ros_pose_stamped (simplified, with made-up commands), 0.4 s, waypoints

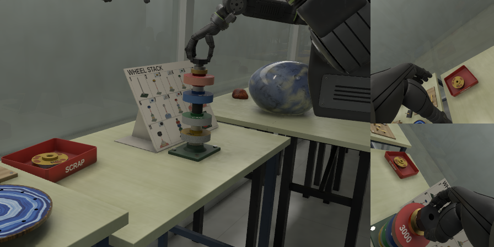R 473 -396 1057, -2 0 -100, 99 17 -2, 38, tips 4 16 104, 20 66 105, 4 68 105, -10 62 102, -23 63 92. L 566 -52 1226, 0 0 -100, -100 0 0, 81, tips 13 10 103, 18 -89 104, 3 -90 105, -11 -90 102, -24 -88 86. Base. Camera 114 875 1207, 29 -92 -27, -95 -31 5
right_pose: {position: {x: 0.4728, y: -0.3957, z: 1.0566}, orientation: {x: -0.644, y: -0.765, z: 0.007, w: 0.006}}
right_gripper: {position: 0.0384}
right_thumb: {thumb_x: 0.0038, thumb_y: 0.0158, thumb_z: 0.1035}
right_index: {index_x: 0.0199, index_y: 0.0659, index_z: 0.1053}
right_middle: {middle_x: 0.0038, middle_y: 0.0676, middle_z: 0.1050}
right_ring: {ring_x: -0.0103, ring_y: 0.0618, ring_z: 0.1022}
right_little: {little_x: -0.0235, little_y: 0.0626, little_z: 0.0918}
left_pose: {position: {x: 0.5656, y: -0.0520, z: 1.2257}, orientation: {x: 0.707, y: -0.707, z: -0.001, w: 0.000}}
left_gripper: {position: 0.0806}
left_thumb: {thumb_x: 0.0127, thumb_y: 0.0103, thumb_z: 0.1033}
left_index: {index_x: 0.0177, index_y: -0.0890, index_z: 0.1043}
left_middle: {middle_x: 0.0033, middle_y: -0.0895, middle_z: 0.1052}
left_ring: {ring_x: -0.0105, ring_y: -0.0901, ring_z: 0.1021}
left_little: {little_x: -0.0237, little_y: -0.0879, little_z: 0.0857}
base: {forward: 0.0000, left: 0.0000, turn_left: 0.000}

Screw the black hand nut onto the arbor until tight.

right_pose: {position: {x: 0.4749, y: -0.3965, z: 1.0575}, orientation: {x: -0.744, y: -0.669, z: 0.001, w: 0.001}}
right_gripper: {position: 0.0223}
right_thumb: {thumb_x: 0.0225, thumb_y: 0.0378, thumb_z: 0.0983}
right_index: {index_x: 0.0166, index_y: 0.0515, index_z: 0.1029}
right_middle: {middle_x: 0.0036, middle_y: 0.0597, middle_z: 0.1035}
right_ring: {ring_x: -0.0103, ring_y: 0.0580, ring_z: 0.1014}
right_little: {little_x: -0.0234, little_y: 0.0625, little_z: 0.0918}
left_pose: {position: {x: 0.5659, y: -0.0527, z: 1.2254}, orientation: {x: 0.707, y: -0.707, z: -0.001, w: 0.000}}
base: {forward: 0.0001, left: 0.0000, turn_left: 0.000}
